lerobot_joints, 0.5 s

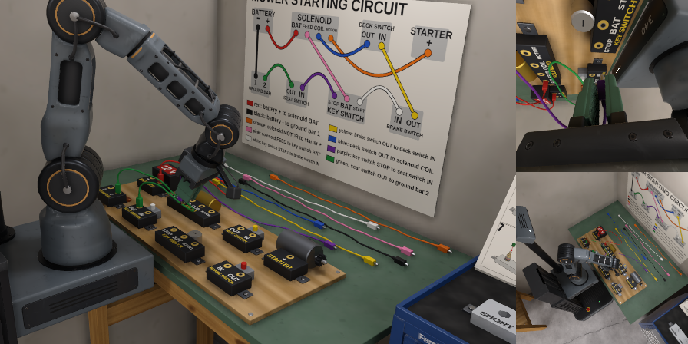R joints 30 0 135 19 70 -151, 287 -67 994, -17 45 -88, -94 -35 0, 12. Torso joints 492. Base. Camera -314 -972 1448, 62 70 -35, 76 -65 4
{"j1.pos": 30.3, "j2.pos": -0.3, "j3.pos": 134.9, "j4.pos": 18.8, "j5.pos": 69.6, "j6.pos": -150.9, "grip.pos": 13, "t1.pos": 491.6, "forward.pos": 0.0, "left.pos": 0.0, "turn_left.pos": 0.0}

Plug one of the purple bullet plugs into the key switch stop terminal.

{"j1.pos": 28.3, "j2.pos": 2.9, "j3.pos": 138.4, "j4.pos": 20.8, "j5.pos": 62.7, "j6.pos": -152.0, "grip.pos": 0, "t1.pos": 491.5, "forward.pos": 0.0, "left.pos": 0.0, "turn_left.pos": 0.0}
